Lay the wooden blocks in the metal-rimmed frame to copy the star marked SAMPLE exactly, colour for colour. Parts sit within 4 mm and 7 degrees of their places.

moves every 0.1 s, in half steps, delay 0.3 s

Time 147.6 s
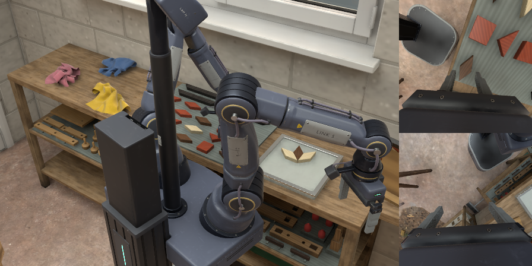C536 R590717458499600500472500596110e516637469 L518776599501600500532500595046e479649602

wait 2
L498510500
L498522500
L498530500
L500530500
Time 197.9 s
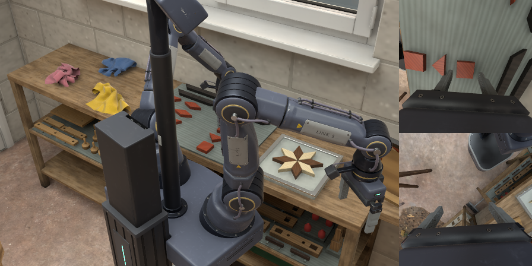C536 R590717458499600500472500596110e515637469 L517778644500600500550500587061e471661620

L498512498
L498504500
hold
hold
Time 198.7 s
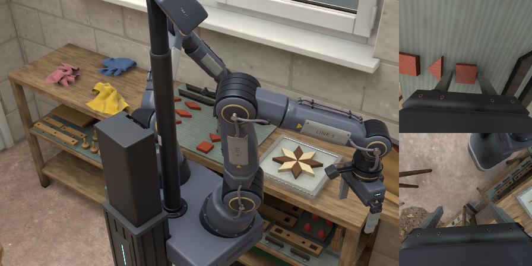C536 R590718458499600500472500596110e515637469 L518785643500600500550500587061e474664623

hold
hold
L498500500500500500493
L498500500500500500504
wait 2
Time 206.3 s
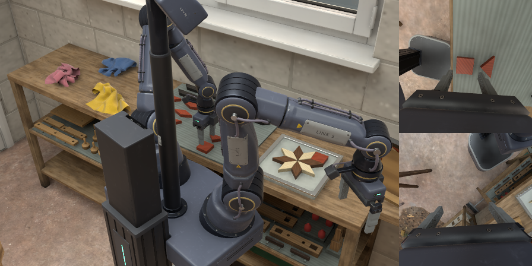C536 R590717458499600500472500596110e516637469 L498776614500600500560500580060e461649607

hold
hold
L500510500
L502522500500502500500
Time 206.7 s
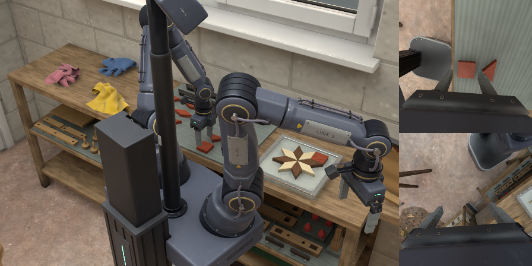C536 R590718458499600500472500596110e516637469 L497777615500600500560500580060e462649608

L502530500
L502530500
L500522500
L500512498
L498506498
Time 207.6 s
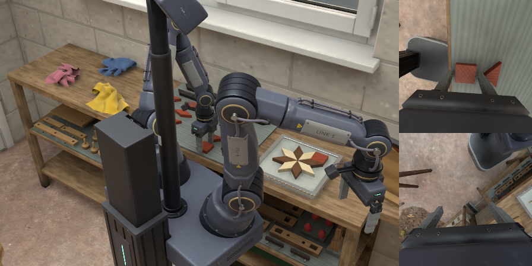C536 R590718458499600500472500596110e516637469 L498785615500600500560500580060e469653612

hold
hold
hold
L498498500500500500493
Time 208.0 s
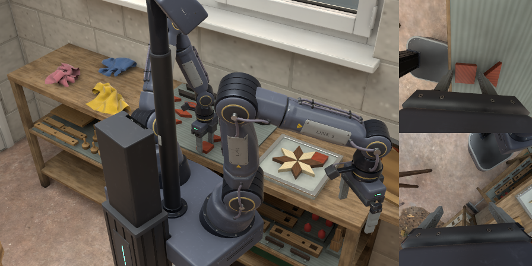C536 R590718458499600500472500596110e516637469 L498785615500600500561500580055e469653612

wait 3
L498496498
L500490498
L504476494
L514464491
L541456476
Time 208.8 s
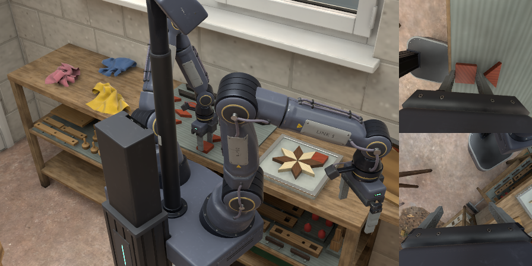C536 R590718458499600500472500596110e516637469 L498784615500600500560500580048e469653612

L572458459
L601470442500498500500
L617484433
L625492427
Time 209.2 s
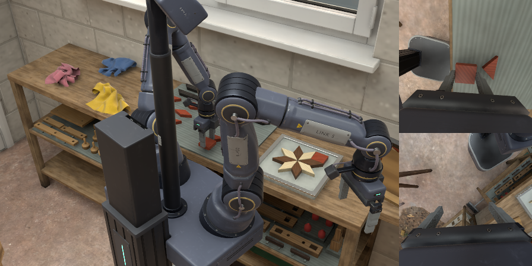C536 R590717458500600500472500596110e516637469 L502778612500600500560500580048e466650608

L627498425
L627500425
L627500427500498498500
L629498426
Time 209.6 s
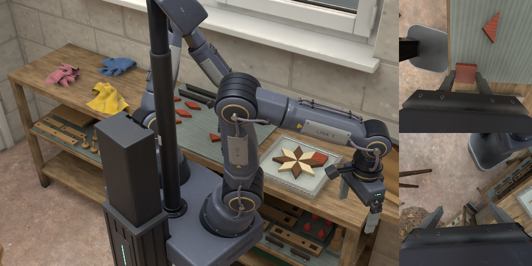C536 R590718458500600500472500596110e515637469 L525774599499600500560500580048e480651604

L627498425
L625500427
L621502429
L607506437
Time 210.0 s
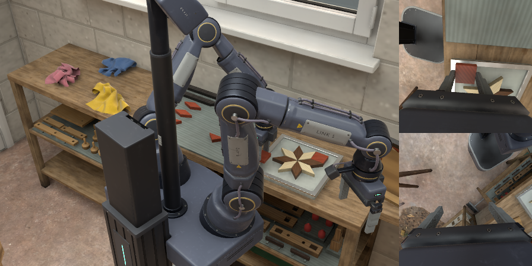C536 R590718458500600500472500596110e515637469 L552774584499600500559500581048e500658597

L588508448500498498500
L555510468
L527510485
L508506496
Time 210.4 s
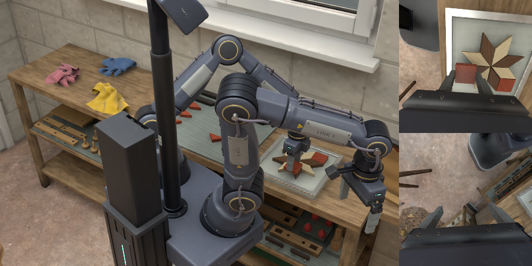C536 R590718458499600500472500596110e515637469 L577774569499600500559500581048e517669587

L502504500
L498500502
hold
hold
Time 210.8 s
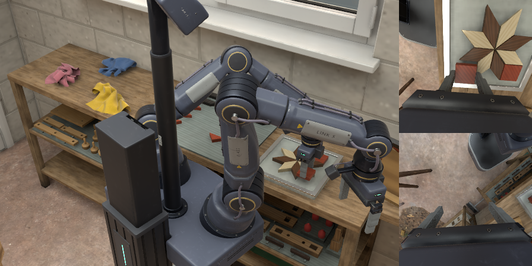C536 R590718458499600500472500596110e515637469 L586777565500600500558500581048e523675583

hold
L500504502
L500510502
L500516502
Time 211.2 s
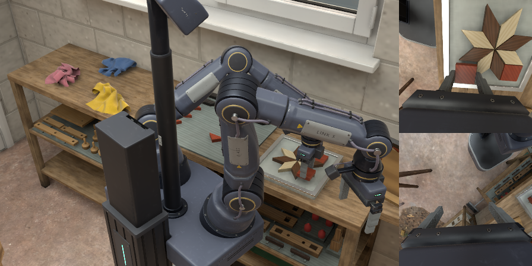C536 R590718458499600500472500596110e515637469 L586777565500600500558500581048e523675583

L498516500
L498512502
L496508506
L498504508
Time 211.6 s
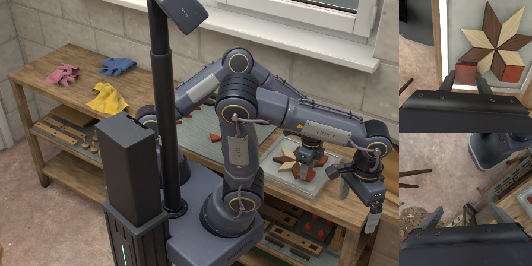C536 R590718458499600500472500596110e515637469 L586779565500600500558500581048e523676583

L496502506
L498500502
L498500500500502500510
L498500500500502500504
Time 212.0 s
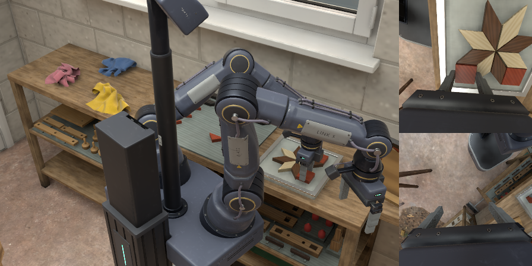C536 R590718458499600500472500596110e515637469 L586781566500600500558500581048e524677583

hold
hold
hold
hold
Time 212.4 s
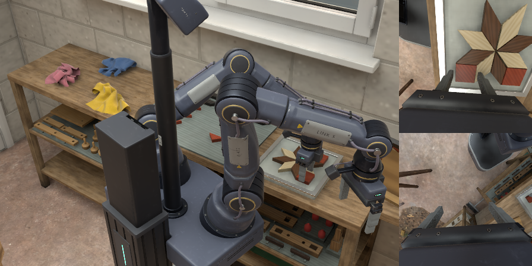C536 R590718458499600500472500596110e515637469 L586782566500600500559500581058e524678583

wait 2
L498496500
L498490500
L492480504
L483472511500500500504
L461468528
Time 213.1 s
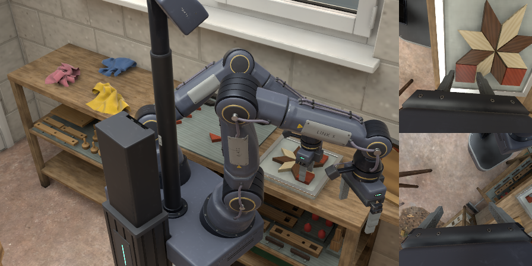C536 R590718458499600500472500596110e515637469 L586782566500600500559500581052e524678583

L436468547
L413476566
L397486578500502500500
L390494581
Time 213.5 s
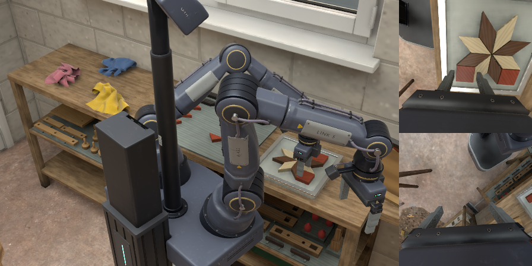C536 R590718458499600500472500596110e515637469 L582777569500600500559500581052e520673586

L390498581500502500500
L386500583
L390498581498502500500
L388498583
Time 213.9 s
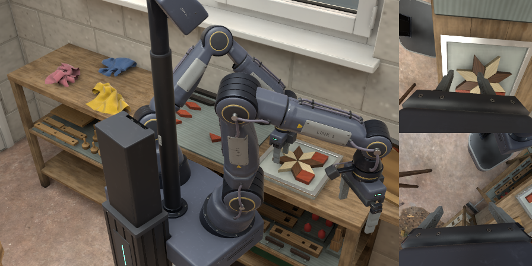C536 R590718458499600500472500596110e515637469 L563773584500600500560500580056e506662596

L388500583500502502500
L388500583
L390498581
L388498581500502500500
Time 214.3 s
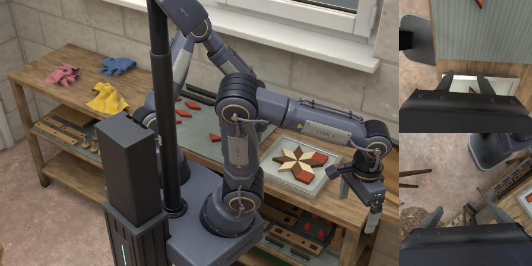C536 R590718458499600500472500596110e516637469 L540773601501600499561500580056e488655606

L388500581
L390500581
L390498583502502500500
L386498583
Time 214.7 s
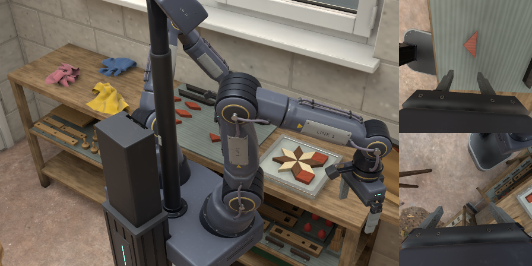C536 R590718458499600500472500596110e516637469 L516773619500600499562500579056e470652611

L388498583500502500500
L388498585500502502500
L390500583
L390500581502502500500
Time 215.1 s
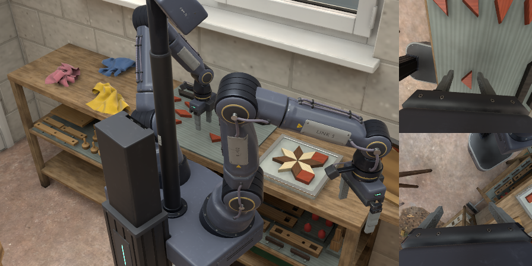C536 R590717458499600500472500596110e516637469 L494774636501600500563500578056e454652612

L390498581
L390500581500502500500
L395502577
L407508568500502500500
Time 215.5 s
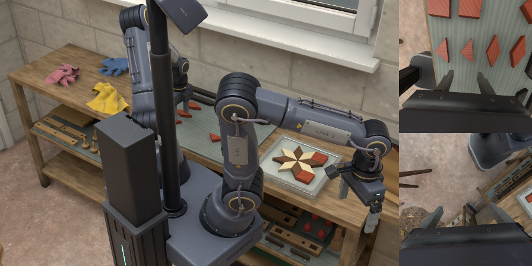C536 R590717458499600500472500596110e516637469 L470774654500600500563500577056e443654614

L423510557502502500500
L452514536
L477512517
L492508506
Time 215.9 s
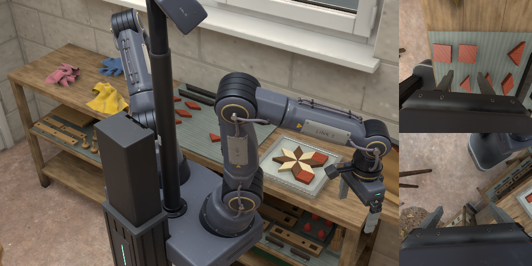C536 R590717458499600500472500596110e516637469 L449774670501600499564500577056e435659618

L496504500
hold
hold
hold
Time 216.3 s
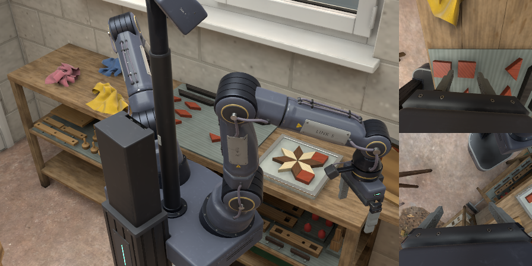C536 R590717458499600500472500596110e516637469 L442777675500600500565500576056e432663621

hold
hold
L502498498
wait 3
L504510498500500500505
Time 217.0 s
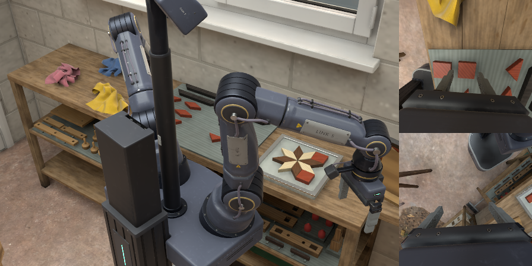C536 R590717458500600500472500596110e516637469 L442777675500600500565500576056e433663621

L506520498
L506530498
L504530500
L502522500
L500512500
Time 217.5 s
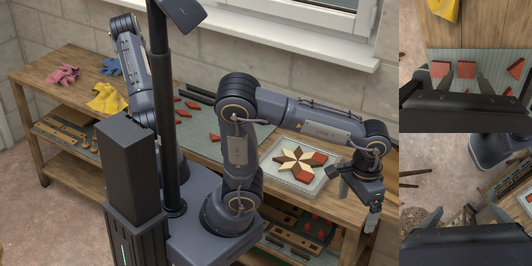C536 R590717458500600500472500596110e516637469 L443779675500600500565500576061e433664622

hold
hold
L500498498500498500483
hold
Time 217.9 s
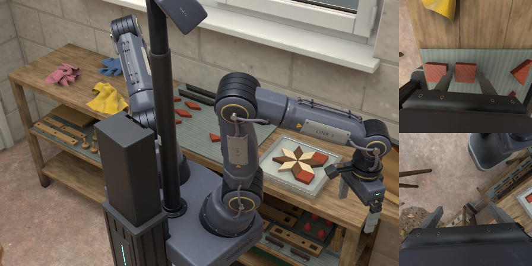C536 R590717458500600500472500596110e516637469 L443784675500600500565500576061e433667625

hold
hold
hold
L500498498500500500493
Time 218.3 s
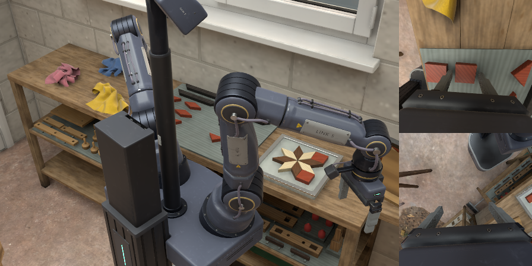C536 R590717458500600500472500596110e516637469 L443785675500600500564500577061e433667625

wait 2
L498494500
L500488498
L506474496
L516464491
L541456480
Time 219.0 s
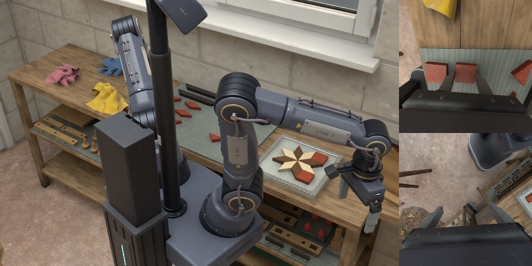C536 R590717458500600500472500596110e516637469 L443784675500600499564500577048e433667625

L568458465
L596468452
L611482445500498500500
L623492439
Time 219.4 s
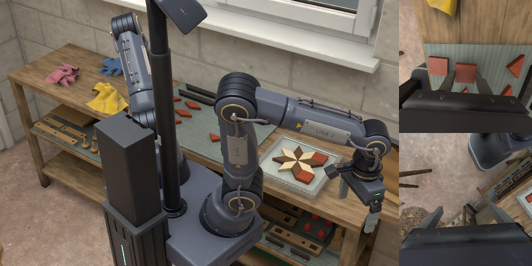C536 R590717458500600500472500596110e516637469 L447778673500600500564500577048e435662621

L623496437500498500500
L625500437500498500500
L623500439
L621498439500498500500
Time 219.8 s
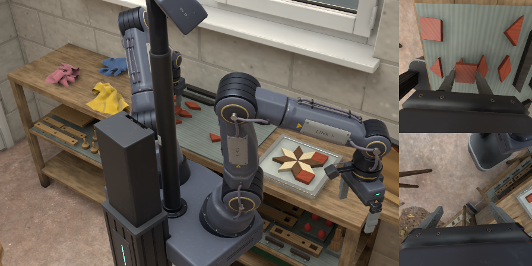C536 R590717458500600500472500596110e516637469 L469774663500600500563500577048e443657617

L623498437
L621498439500498500500
L623498439498496498500
L621498441
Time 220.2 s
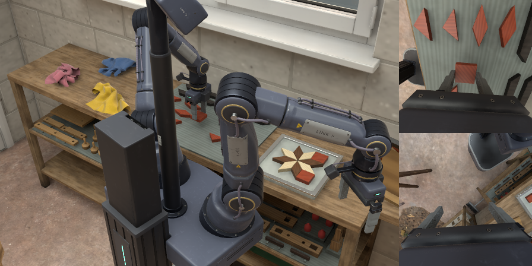C536 R590717458500600500472500596110e516637469 L495774650500600500562500578048e456656618

L621500439500498498500
L623498437
L621498439500498500500
L623498439
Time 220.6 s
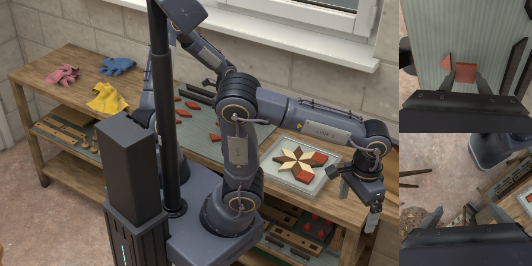C536 R590718458500600500472500596110e516637469 L521774638500600499561501579048e471658617

L623500439500498500500
L619500441
L617500441500498498500
L602504450
